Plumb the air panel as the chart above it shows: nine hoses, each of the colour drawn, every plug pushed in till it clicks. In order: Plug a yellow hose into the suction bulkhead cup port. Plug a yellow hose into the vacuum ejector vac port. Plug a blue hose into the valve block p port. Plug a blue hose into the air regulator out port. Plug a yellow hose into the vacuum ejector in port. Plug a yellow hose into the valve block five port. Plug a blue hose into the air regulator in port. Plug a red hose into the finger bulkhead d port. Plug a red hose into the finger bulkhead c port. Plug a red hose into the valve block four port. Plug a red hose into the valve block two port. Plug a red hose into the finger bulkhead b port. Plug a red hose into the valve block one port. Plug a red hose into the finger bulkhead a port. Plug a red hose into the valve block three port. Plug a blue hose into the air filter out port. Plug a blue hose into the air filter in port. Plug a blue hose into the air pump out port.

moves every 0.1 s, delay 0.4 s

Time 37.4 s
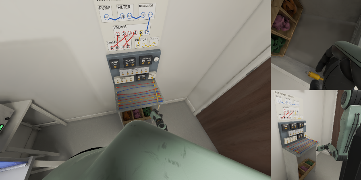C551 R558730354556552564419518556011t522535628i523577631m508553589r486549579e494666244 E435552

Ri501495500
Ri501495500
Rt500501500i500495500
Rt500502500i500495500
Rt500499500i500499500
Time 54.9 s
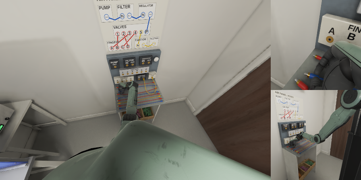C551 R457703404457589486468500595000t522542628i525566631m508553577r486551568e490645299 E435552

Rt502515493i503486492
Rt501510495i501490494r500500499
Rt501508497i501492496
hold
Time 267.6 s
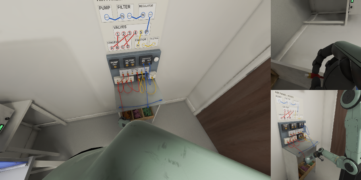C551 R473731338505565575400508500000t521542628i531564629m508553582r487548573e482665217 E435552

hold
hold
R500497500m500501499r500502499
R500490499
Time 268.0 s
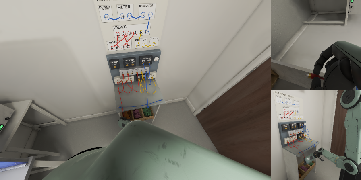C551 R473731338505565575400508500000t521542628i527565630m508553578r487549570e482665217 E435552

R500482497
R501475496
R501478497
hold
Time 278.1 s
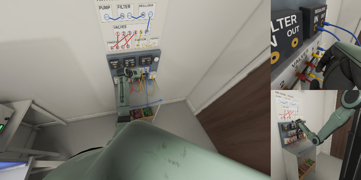C551 R497657414484587547590494543011t522535629i524577631m508553589r487548580e484650293 E435552

R513505469502475487500
R512505469502475488500
R512505470502475489500
R512505471501476489500
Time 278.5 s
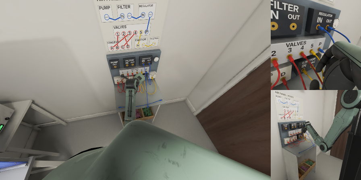C551 R503659399484589542562476575011t522535629i524577631m508553589r487548580e490659275 E435552

R512505471501476488500
R511505470501475488500
R511506471501475488500
R512509474501474488500
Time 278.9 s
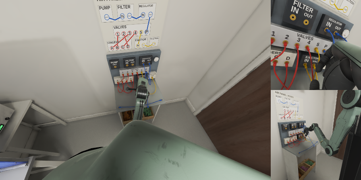C551 R508662386486591539525465590011t522535629i524577631m508553589r487548580e493663263 E435552

R512511475501473487500
R512514479501472487500
R511518484501470486500
R511522489500469485500
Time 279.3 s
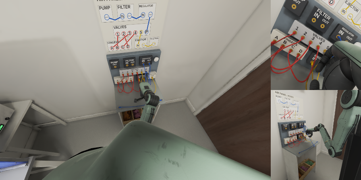C551 R513664373490592537483462591011t522535629i524577631m508553589r487548580e496664257 E435552

R511526494500468484500
R510529498501468484500
R510531500501467484500
R510529500501469484500
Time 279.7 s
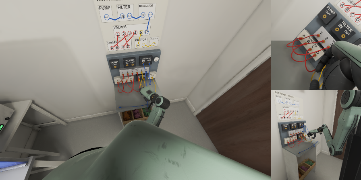C551 R518672365495593536438469572011t522535629i524577631m508553589r487548580e501663260 E435552

R506517500500481490500
R502505500499493497500
hold
hold
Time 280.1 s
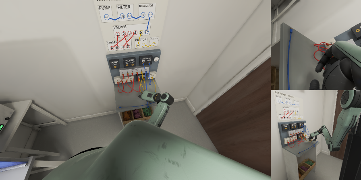C551 R522685364500593537406487532011t522535629i524577631m508553589r487548580e508659269 E435552

R508511498501493503500
R516523496502486506500
R519525496502484508500
R517522496502485507500
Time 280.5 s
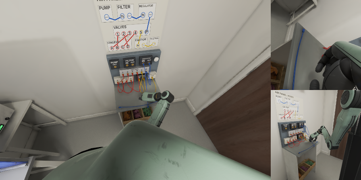C551 R523686365500593537404490526011t522535629i524577631m508553589r487548580e509658271 E435552

R515520496502487506500
R509513497501491504500
R504504499
hold
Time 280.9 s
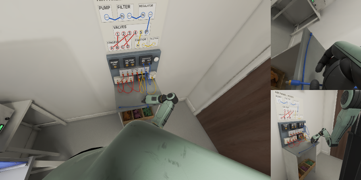C551 R529696363482591538402479504011t522535629i524577631m508553589r487548580e517653277 E435552

hold
R496507501501500500500
R493513502502499500500
R493515501
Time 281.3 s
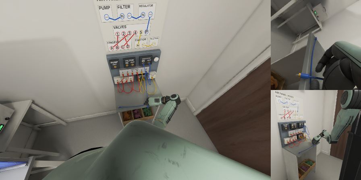C551 R532699362475589537403475495011t522535629i524577631m508553589r487548580e522650280 E435552

R495513499501500500500
R497512496501500500500
R499509495i500500499
R499508496
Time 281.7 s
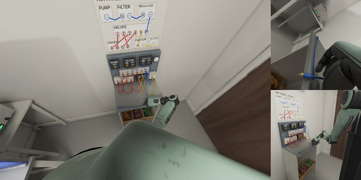C551 R529704363475589539403475494011t522535629i524577631m508553589r487548580e521650280 E435552

Rt502498502
Rt503497503
Rt504496503
Rt503498503i500499500
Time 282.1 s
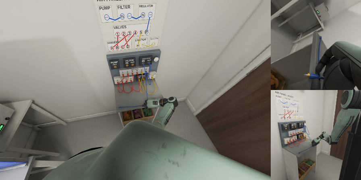C551 R529707362475588540403476494008t520537627i524577630m508553589r487548580e520651279 E435552

Rt502502502i500496500
hold
Ri500495500
Rt501501502i500495500
Ri501495500
Ri501495500
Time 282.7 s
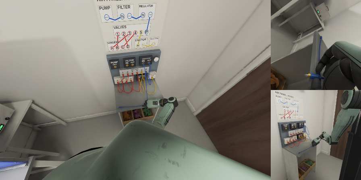C551 R529707361476588540403476494006t521539627i524575630m508553589r487548580e520652279 E435552

Rt501501502i501495500
Rt501502500i500496498m500500499r500500499
Rt502508497i501491494m500500496r500500496
Rt503513494i503487491
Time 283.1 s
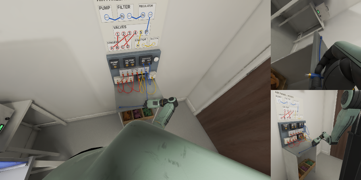C551 R529707361475588540403476494000t521542627i524570631m508553589r487548580e520652279 E435552

Rm500500496r500500496
Rt502514494i502486493m500500496r500500497
R500501501t502515493m500500496r500500497
Rm500500496r500501497
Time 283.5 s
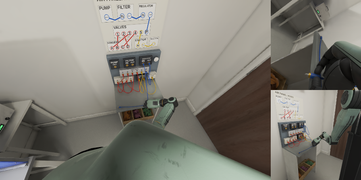C551 R529707361475588540403476494000t521542627i525567630m508553587r487548577e520652279 E435552

Rm500500496r500501497
hold
Rm500500497r500501497
R500499502
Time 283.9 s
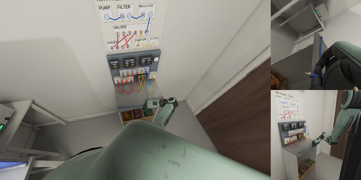C551 R529708361475588539403475494000t522543627i525567630m508553582r487548573e520652279 E435552

R501494502m500501498r500501498
R501487501
R501478498m500501499r500501499
R501474495
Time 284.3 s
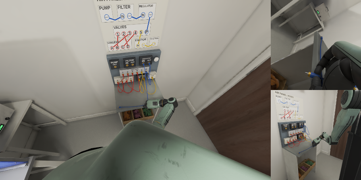C551 R529708361475588539403475494000t522543627i525567630m508553578r487550569e520652279 E435552

R500483496
R499495499
hold
hold
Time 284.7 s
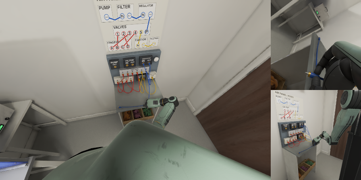C551 R529700360475588539403476494000t522543628i525567630m508554576r487551568e519652277 E435552

hold
R498483503493509505500
R496468506486518510500
R496462508483520511500
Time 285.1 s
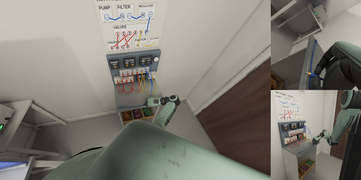C551 R529698360475588539403475494000t522543628i525567630m508554576r487551567e519652277 E435552

R496463508482521512500
R496462508482522512500
R495462507483522512500
R495462507483521512500
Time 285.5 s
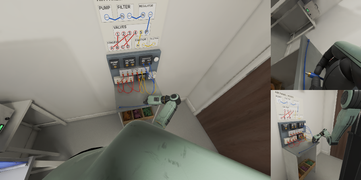C551 R528689361473591532407467514000t522543628i525567630m508554576r487551567e519652277 E435552

R496463507483522513500
R496463508484522513500
R495463509484523512500t502515492i502487493
R493464510486524512500
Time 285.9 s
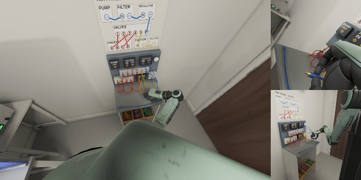C551 R526672364464592517425461553000t522543628i525567630m508554576r487551567e520652278 E435552

R491465512490527512500
R489466514493529512500
R485467517497532511500
R483469520501534509500
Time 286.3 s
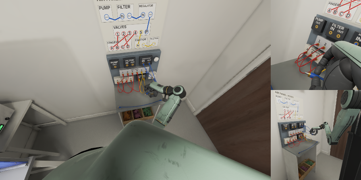C551 R523656368452587509455467583000t522543628i525566630m508554576r487551567e519652278 E435552

R482473519503532507500
R484479518504528505500
R485483517503526504500
R486487517502525504500
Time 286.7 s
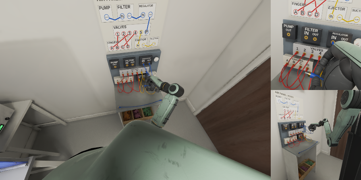C551 R518640375445579526503471596000t522543628i525566630m508554576r487551567e511656274 E435552

R486491519500523504500
R486495520498522504500
R486497521497522504500
R485503524494523504500
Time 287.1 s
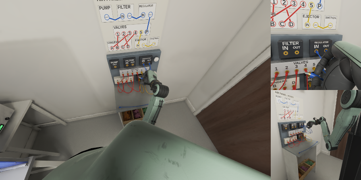C551 R512631385455574551544469584000t522543628i525566630m508554576r487551567e501659272 E435552

R485507527492523504500
R484509529491523504500
R484511530490523505500
R485513531489522505500
